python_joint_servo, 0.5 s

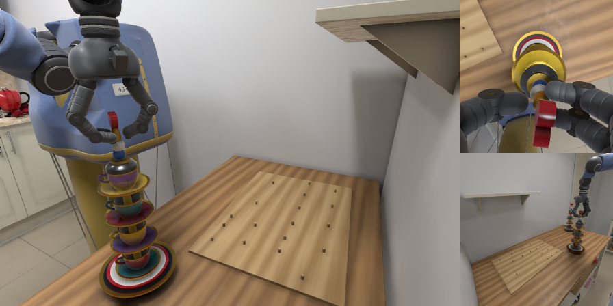R joints 151 55 -134 133 -77 30 -90, 529 -346 339, 0 0 -100, -35 -94 0, 15, tips 0 -20 159, 15 18 160, -15 18 160. Torso joints 663. Base. Camera 954 -623 475, -50 79 -35, 85 53 -1
arm.servo_j([2.638, 0.959, -2.330, 2.327, -1.335, 0.517, -1.578])
arm.gripper.move(0.015)
arm.move_thumb(0.000, -0.020, 0.159)
arm.move_index(0.015, 0.018, 0.160)
arm.move_middle(-0.015, 0.018, 0.160)
torso.move(0.663)
base.move(0.000, 0.000, 0.000)

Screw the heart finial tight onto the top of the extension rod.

arm.servo_j([2.664, 0.959, -2.356, 2.340, -1.318, 0.515, -2.522])
